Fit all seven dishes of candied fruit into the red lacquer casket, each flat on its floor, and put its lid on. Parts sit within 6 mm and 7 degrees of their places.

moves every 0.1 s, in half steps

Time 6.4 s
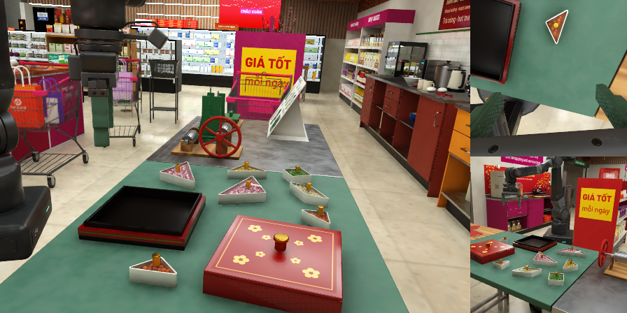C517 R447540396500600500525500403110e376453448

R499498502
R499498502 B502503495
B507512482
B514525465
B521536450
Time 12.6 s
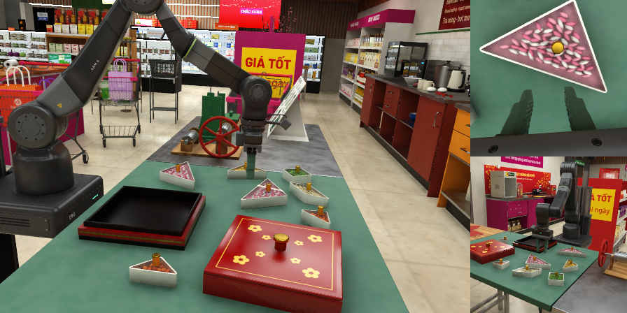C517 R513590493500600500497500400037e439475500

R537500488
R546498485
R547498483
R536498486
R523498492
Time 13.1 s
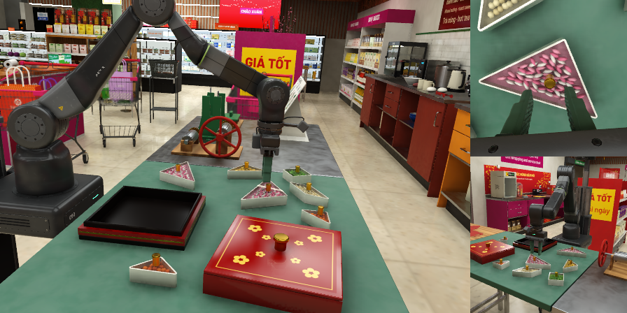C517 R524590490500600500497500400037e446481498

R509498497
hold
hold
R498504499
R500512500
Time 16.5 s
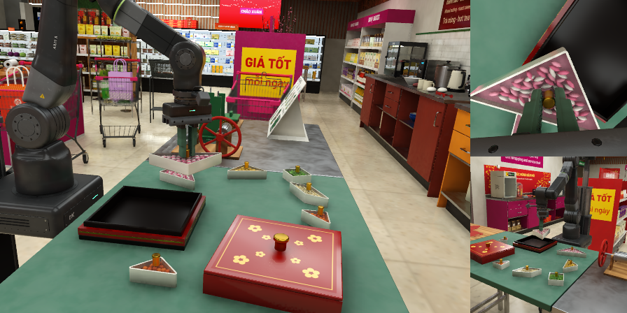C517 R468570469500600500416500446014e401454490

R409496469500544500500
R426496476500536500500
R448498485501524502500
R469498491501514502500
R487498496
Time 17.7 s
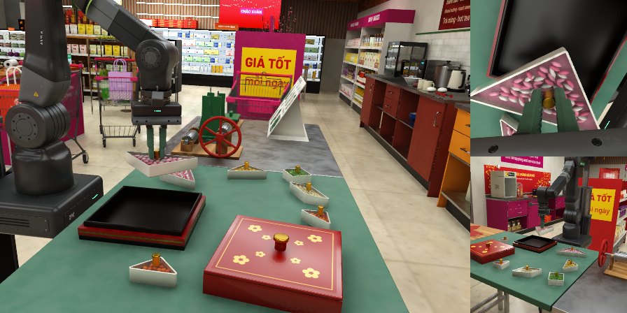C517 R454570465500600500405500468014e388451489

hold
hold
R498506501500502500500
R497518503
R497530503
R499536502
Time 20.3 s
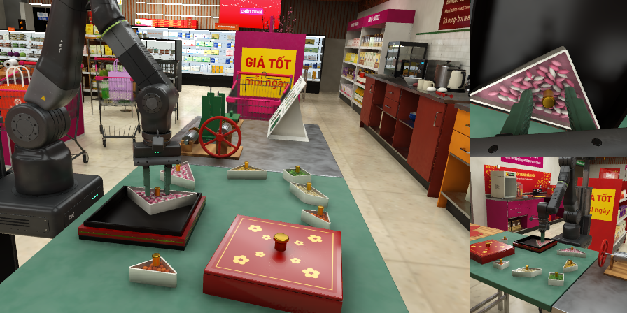C517 R454594466500600500405500469037e410457487

R499470502
R499462510
R501466523500498500500
R503478545500496500500
R505492566500496500500
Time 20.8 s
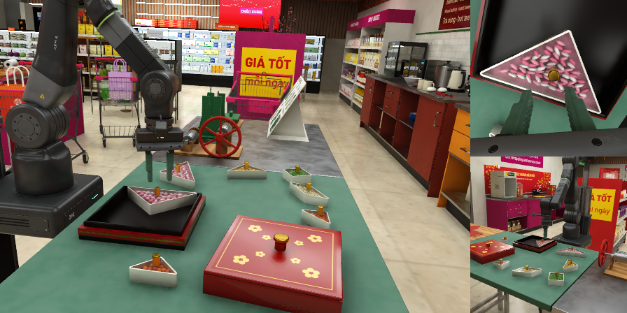C517 R454587473500600500405500468037e402455490

R507498588500494500500
R507500602500492500500
R507500609500492500500
R509502611502492501500
R509504611502492499500
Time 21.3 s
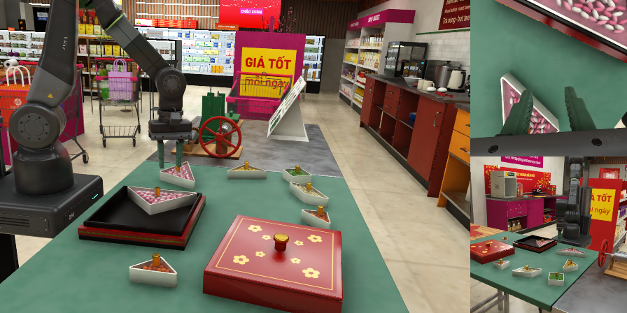C517 R457587500500600499408499461037e401455499

R508506607502492499500
R507508594502494501500
R506510577502494501500
R505508554
R501504532500498500500
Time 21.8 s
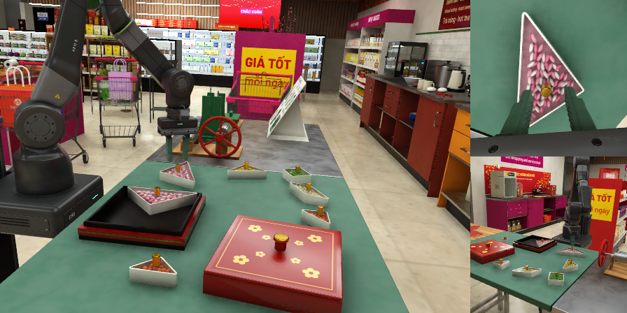C517 R458589521500600500410500457037e404457509

R500502515
R501500504
hold
hold
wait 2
R499498498
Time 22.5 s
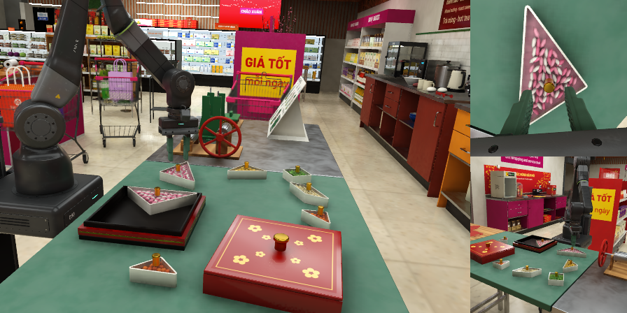C517 R459590522500600499410500457037e404457510

hold
R499500498
R499500498
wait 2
R499506498
R501514496
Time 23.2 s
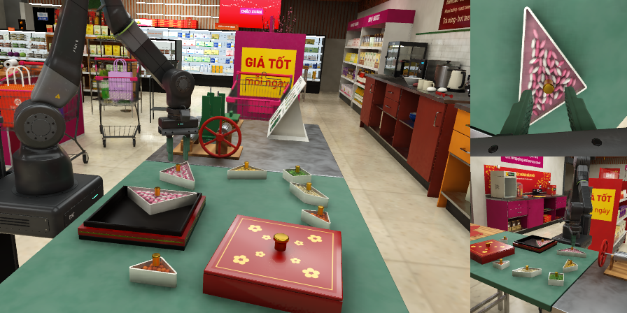C517 R458590522500600500410500457037e404457510

R501526496
R499534498
R498530499
R498520499
hold
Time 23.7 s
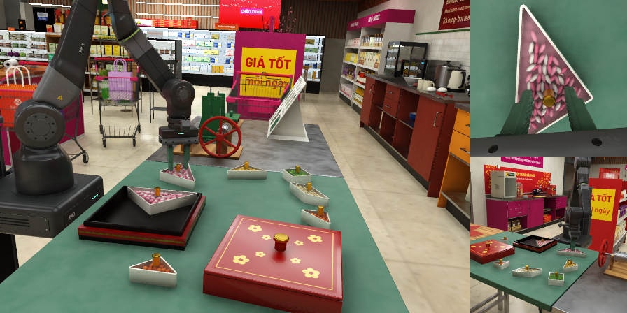C517 R459597521500600499410500457037e410460513

hold
R498500499502500499463
hold
R499498498500500500500
hold
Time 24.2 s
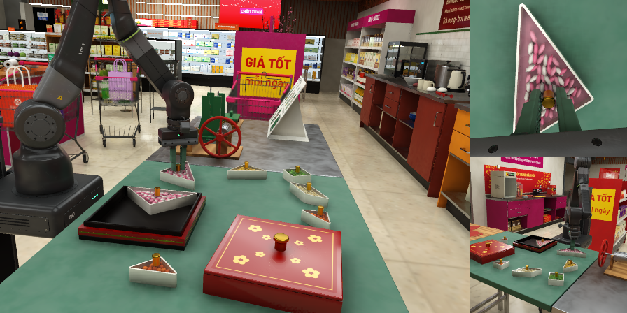C517 R459597521500600500410500456014e410460513

hold
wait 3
R500484500
R499464496
R499438481500502500500
R502418465500504500500
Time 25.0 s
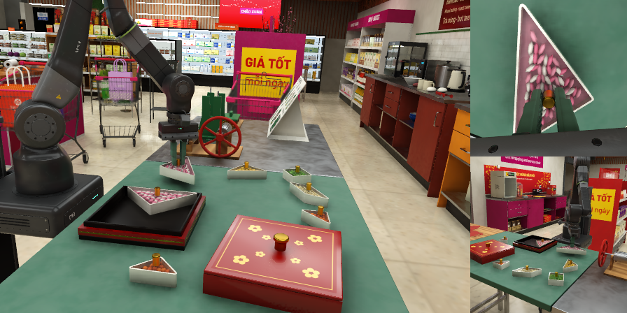C517 R459591520500600500410500457014e405457509

R505424441500508500500
R508446419501512498500
R509472400500514500500
R508490390500514500500
R510498384498516499500
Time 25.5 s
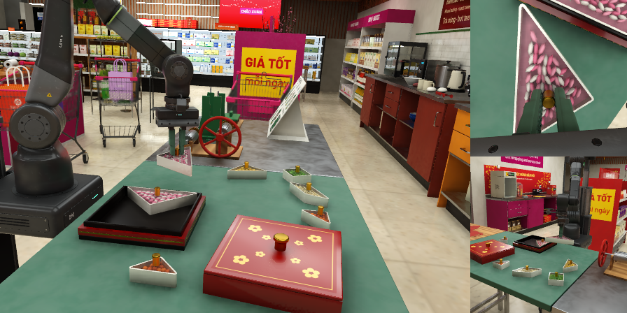C517 R461579498500600501406500467014e397453498

R510500384498516499500
R512500384498516499500
R512500384498516499500
R512502384498516499500
R510502388500514500500
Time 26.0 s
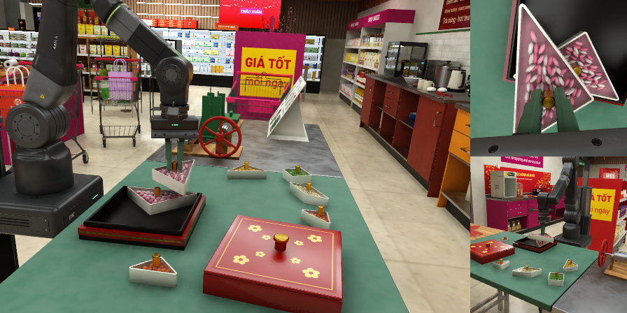C517 R464579468500600500402500481014e402455489

R508502402500514500500
R506504418498512499500
R505504443498508499500
R502502465
R500498485
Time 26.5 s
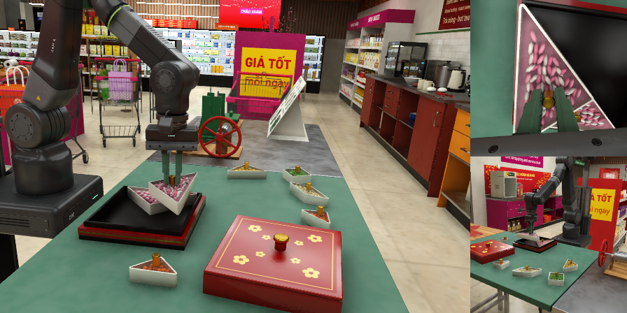C517 R466580449500600501401500490014e408457481

hold
hold
hold
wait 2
R499498504
hold
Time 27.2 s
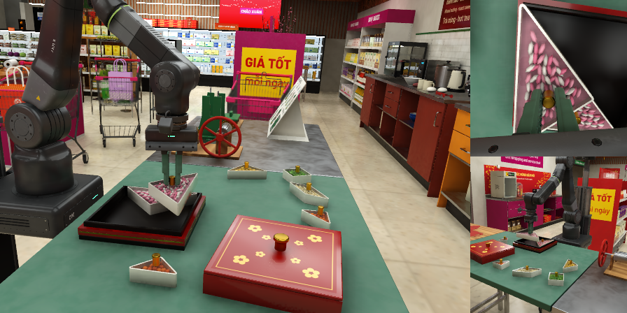C517 R466580448500600500401500490014e408457481

hold
hold
R500506500500502500500
R499516502
R499526502
R498528501
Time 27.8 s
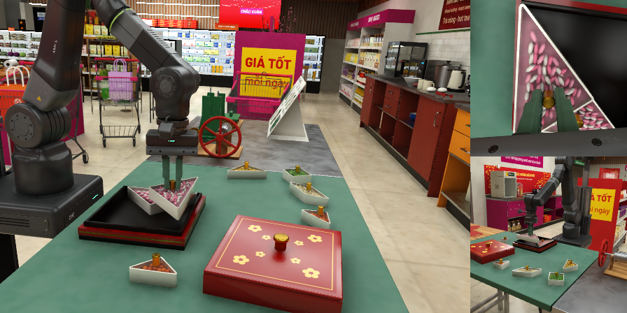C517 R466584449500600500400500490014e410458480

R498530499
R498530501
R499528504
R500524506
R502520507
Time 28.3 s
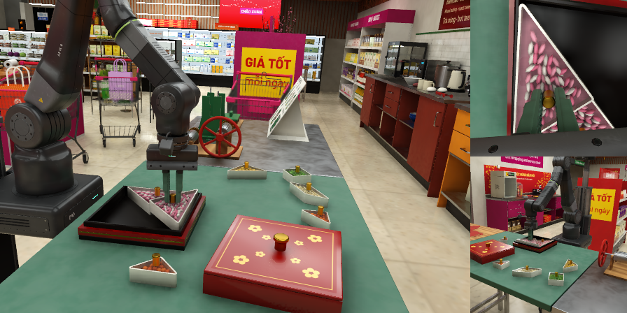C517 R466592449500600500400500490014e417461479

R503514505
R499508502
R499506502498500499523
hold
hold
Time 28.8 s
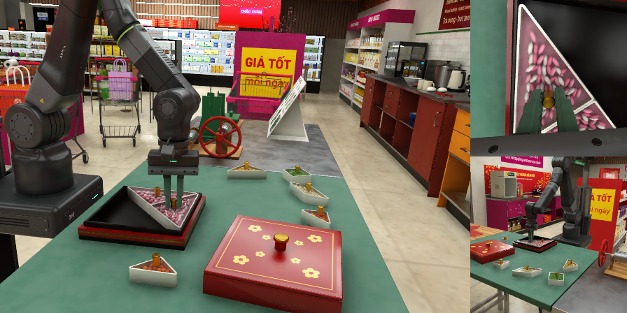C517 R466595450500600500400500490015e419462479

hold
hold
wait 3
R498484499
R498468499
R499462502
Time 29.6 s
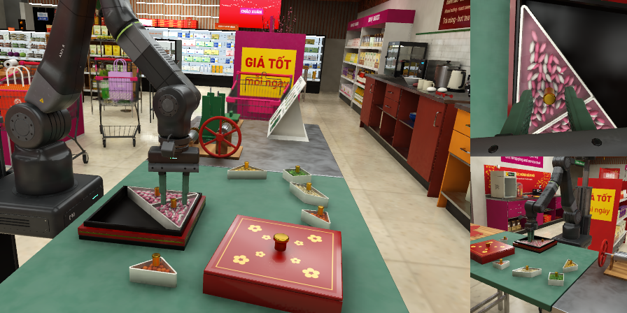C517 R467592450500600500400500490037e417461479

R502466509
R510478524500498500500
R520492539500494500500
R530498561500492500500
R539500578500492500500
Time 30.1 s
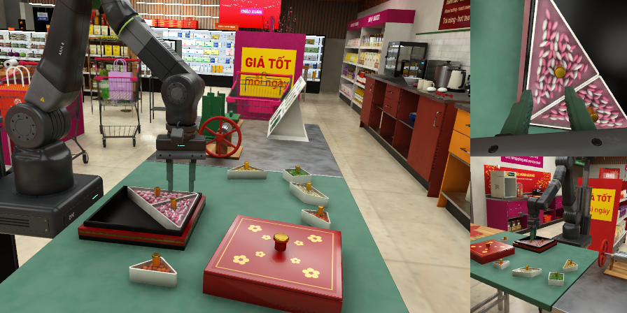C517 R471587458500600500401500487037e414459484

R546498591500490500500
R550500596502488501500
R550500598502488501500
R550500598501488498500
R550498598501488498500
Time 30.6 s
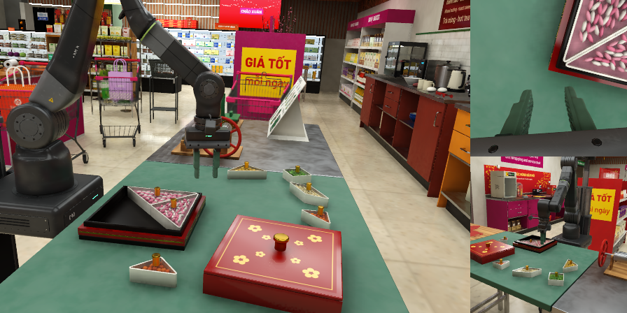C517 R484587483500600499403500477037e420462495

R550500598502488499500
R550502598502490501500
R550502598500490500500
R550504598500488500500
R550504596502488499500
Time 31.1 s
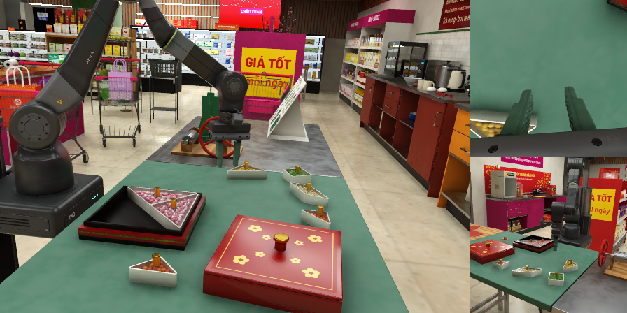C517 R498588510499600499406499467037e429468507

R550504596502488499500
R547504593501488498500
R542504583501490498500
R534504569502492501500
R524502547
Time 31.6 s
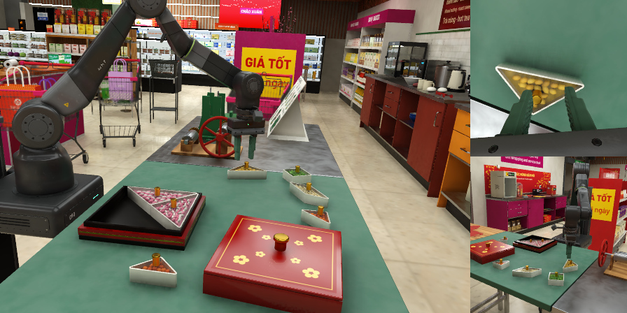C517 R510589533500600500409499458037e436477519

R515500527501498498500
R505498510501498498500
R499498502
hold
hold
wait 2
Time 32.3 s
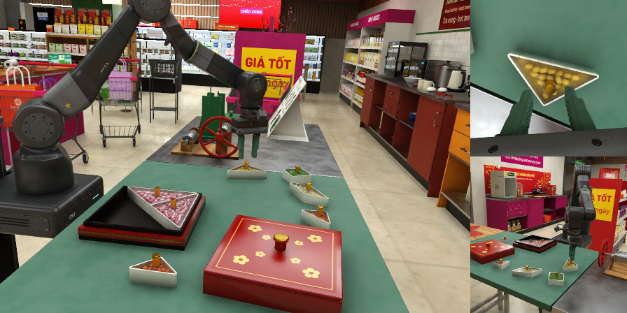C517 R512590537500600500410500456037e438478521

R497496495
hold
hold
hold
R497506497
R497514497
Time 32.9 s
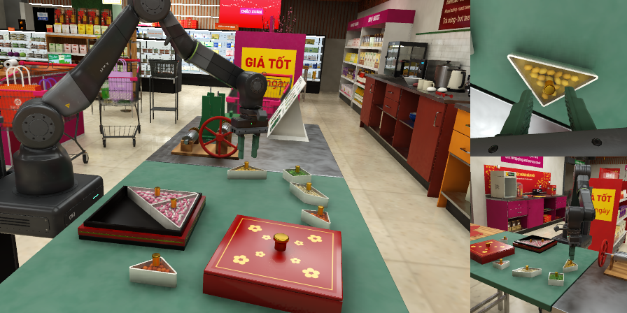C517 R512590537500600500410500456037e438478521

R497526497
R498532499
R498530499
R498518499
R499508498
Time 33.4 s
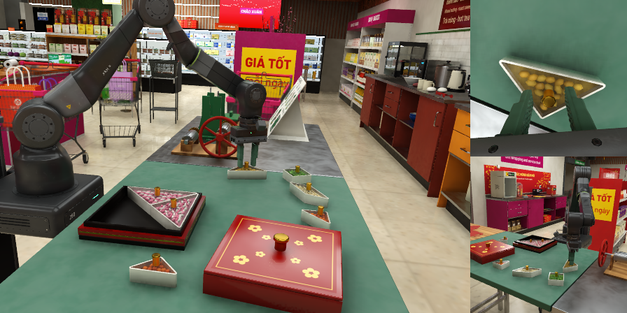C517 R512597537500600500410500456037e440481522

hold
hold
R498498499500500500463
hold
hold
hold
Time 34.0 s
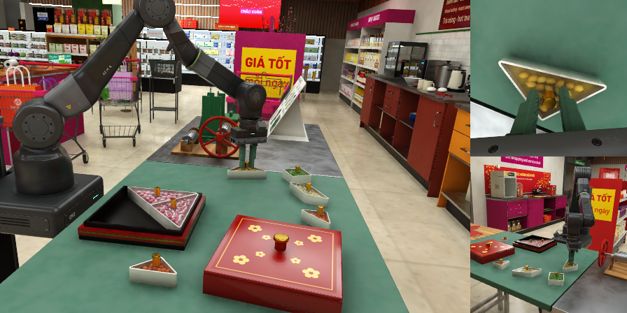C517 R512598537500600500410500456015e441482522

hold
hold
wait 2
R490482491500496500500
R483464480500490500500
R471436464500480500500
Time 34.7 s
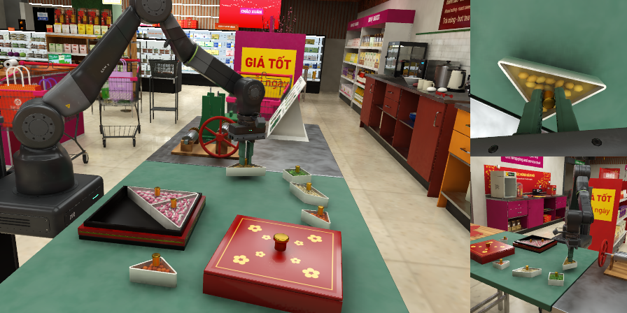C517 R510593534500600500412500452014e438479521

R460418451500470500500
R447424434500460500500
R434446420500454500500
R430472412500448500500
R429488410500446500500
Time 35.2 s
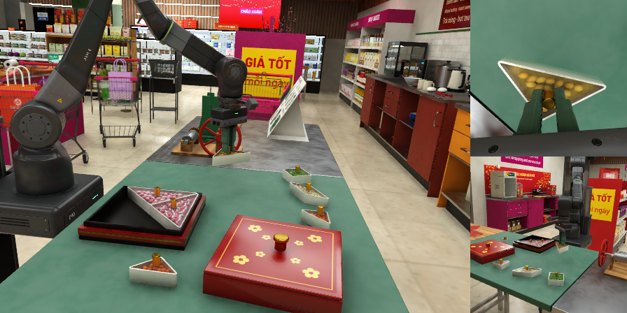C517 R495579514500600500439501421014e422465509

R427498409499446502500
R427498409498446501500
R427498409498446499500
R426498411500446500500
R426498411500446500500
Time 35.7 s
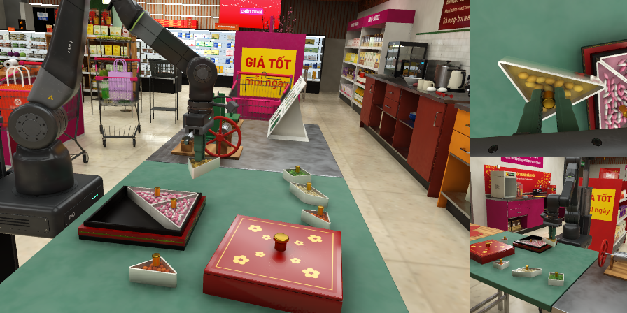C517 R475579491500600501485501401014e409457498

R429498410498446499500
R429498410498446501500
R428498412499446502500
R428498412500446500500
R427500409498446499500
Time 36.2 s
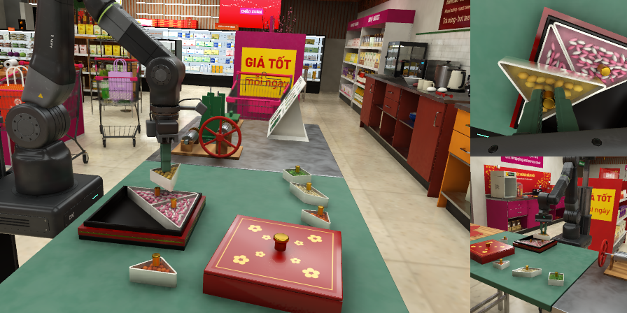C517 R456579467500600501534501406014e398453489

R429500410498446499500
R429500410498446501500
R430500412498446501500
R433502415498448499500
R445500427498456499500
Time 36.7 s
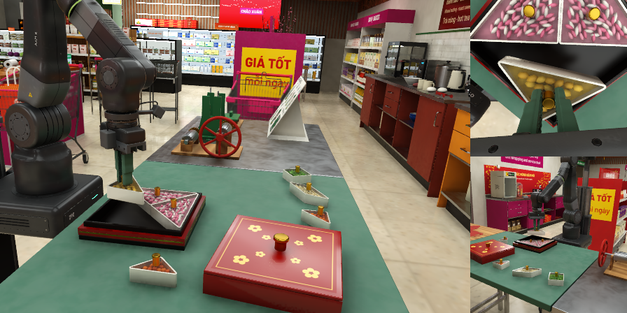C517 R438580444501600501574500433014e390452483

R455500441498464501500
R468500461499476502500
R482500476499486502500
R493498489
R499498498500498500500
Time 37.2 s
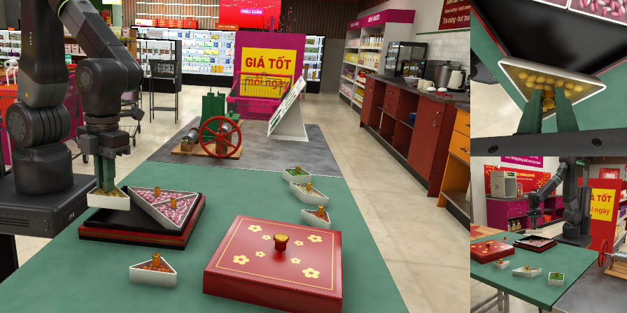C517 R432580436500600500584500445014e389452480

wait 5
R501500502
hold
hold
R499498502
hold
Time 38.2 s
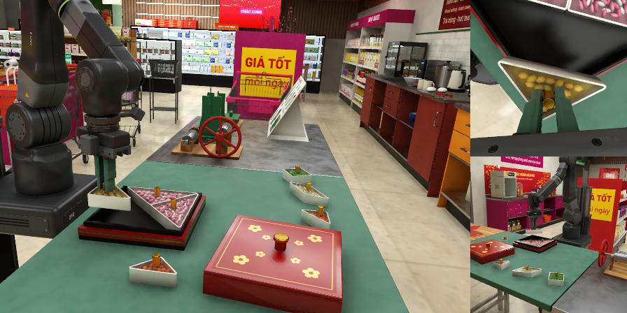C517 R432580436500600500584500445014e390452480

R499504502
R500512500
R500522500
R500528500
R500530500
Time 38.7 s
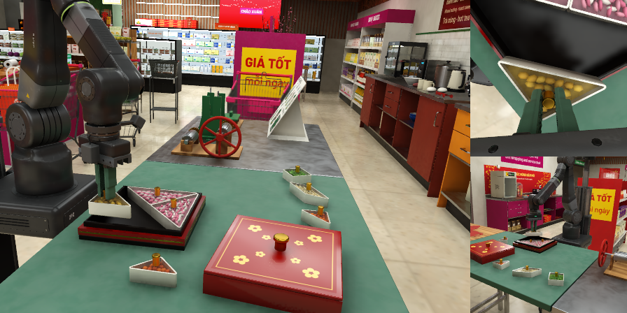C517 R432585436500600500584500445014e393453478

R500530500
R498530501
R496528501
R496524499
R496518499
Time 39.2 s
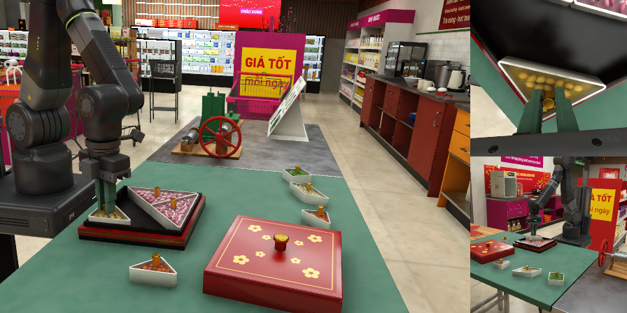C517 R432593436500600500584500445014e400456473

R496512499
R498508499
R498504499500500500523
hold
R499500502
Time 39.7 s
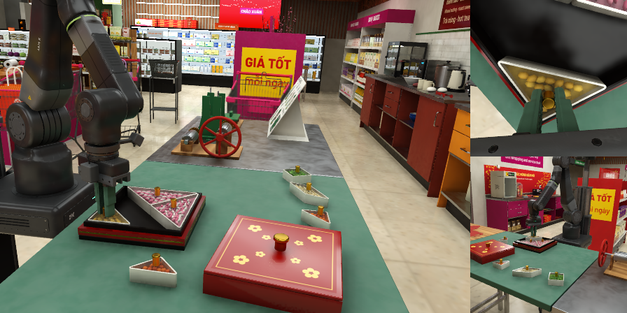C517 R432595435500600500584500446022e402456472

hold
hold
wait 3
R500486500
R500470500
R499462502
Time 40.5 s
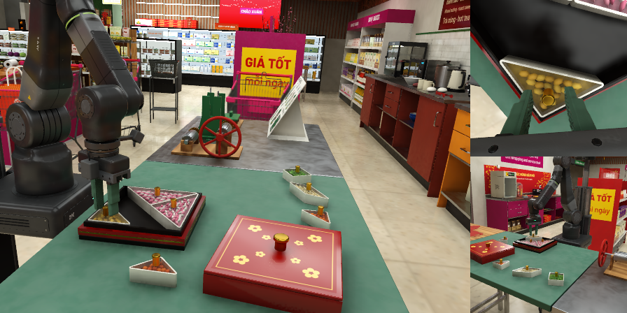C517 R432592435500600500584500446037e400455474

R505464506
R521478513
R540492520500502500500
R564500532
R582500539500502500500
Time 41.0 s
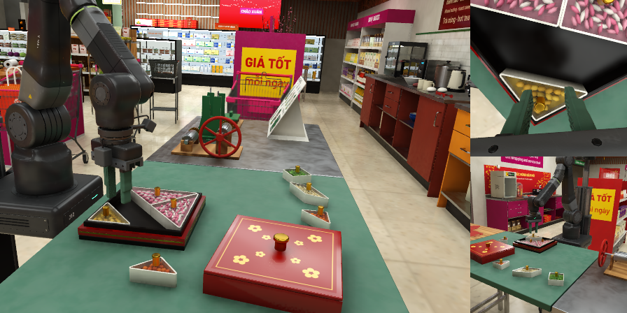C517 R440587439500600500583500445037e399455477

R594500547500502500500
R600500551500504500500
R602500551501504498500
R602500549501504498500
R600498549
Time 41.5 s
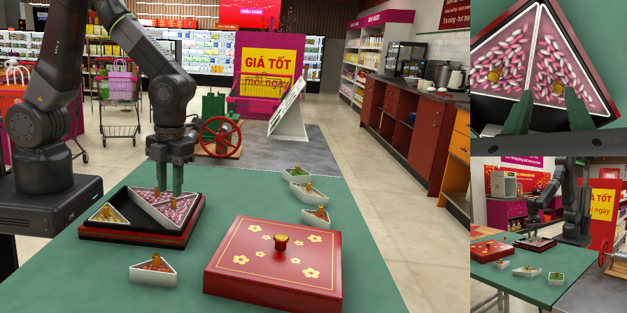C517 R467587452500600500582500442037e413459481

R600498549500502500500
R602500549501504498500
R602500549
R600500549501502498500
R600500551500502500500
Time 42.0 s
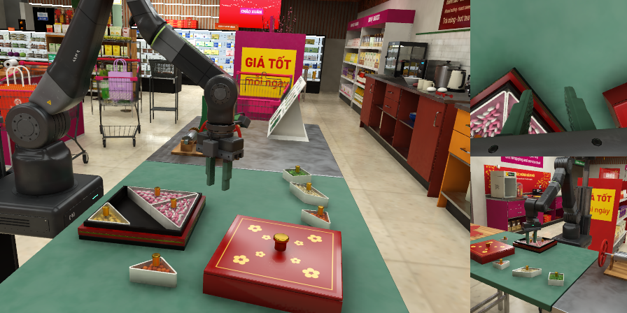C517 R494587465500600500580500440037e428467487

R600502551500504500500
R600502549501504498500
R600502549
R600502549501502498500
R600504549501504498500
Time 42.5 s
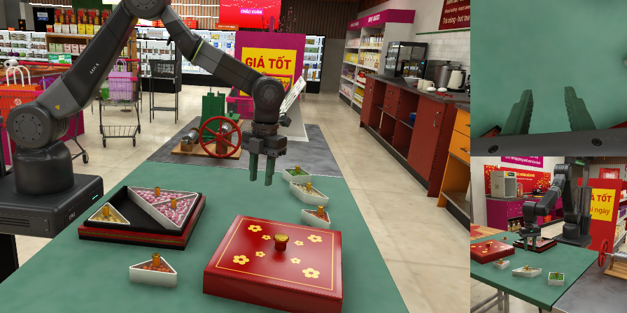C517 R522588479500600499579500438037e445479493

R598504548
R598502548500502500500
R597502546500504500500
R585502542
R569502533501502498500
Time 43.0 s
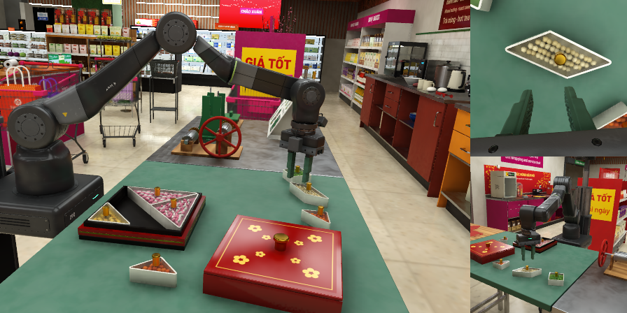C517 R548589492499600499577500436037e461499500

R548500523
R529500515
R513498506
R502498501
hold
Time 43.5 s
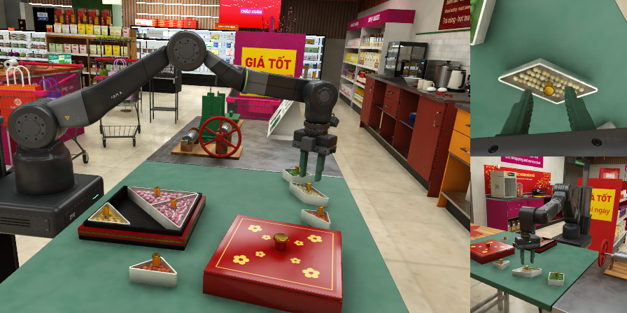C517 R555590495500600499576500435037e466507502

hold
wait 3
R497496497
hold
hold
hold
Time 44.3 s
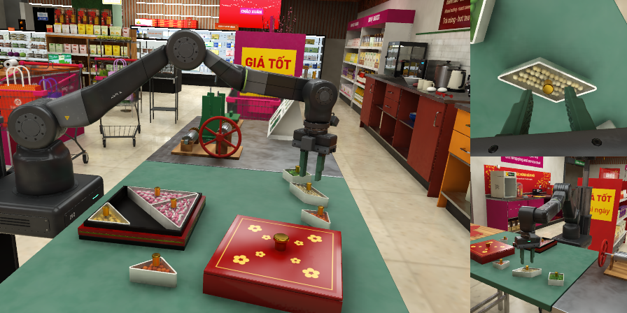C517 R555589495500600500576500435037e466507502

R498506501
R498514501
R498526501
R498534499
R498530499
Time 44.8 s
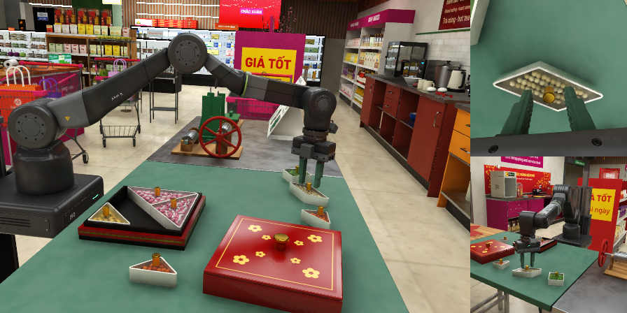C517 R555596495500600500576500435037e467509502

R498518499
R498506499
hold
hold
R498498499501500498463
hold
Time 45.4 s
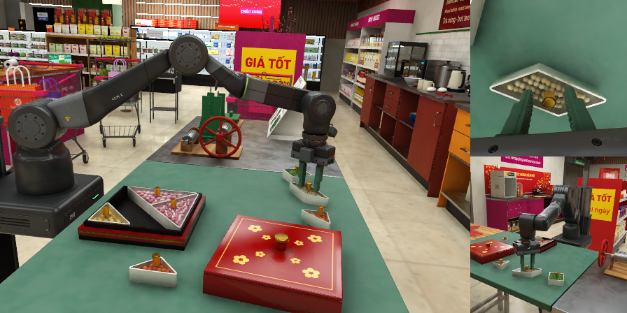C517 R555597495500600500576500435037e467509502

hold
hold
hold
hold
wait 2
R492484498502502501500
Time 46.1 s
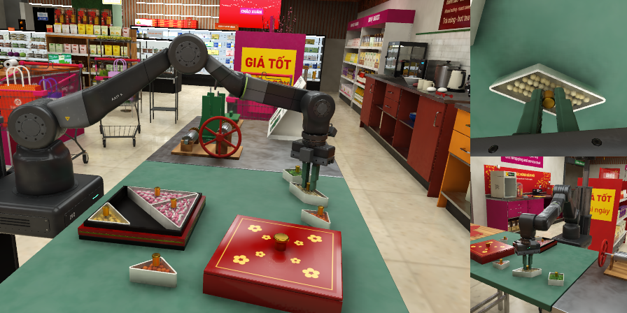C517 R555597495500600500576500435014e467509502

R485466495
R466436488500504500500
R444416483500506500500
R421420477500508500500
R404444471499510502500
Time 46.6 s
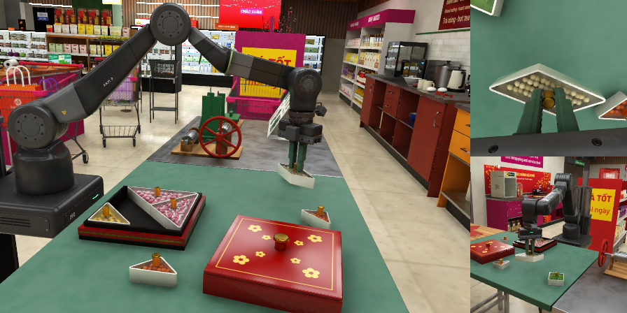C517 R541581491501600500573500431014e456492499

R395470469499512502500
R391488467500512500500
R391496467500512500500
R390498469500512500500
R390498469499512502500
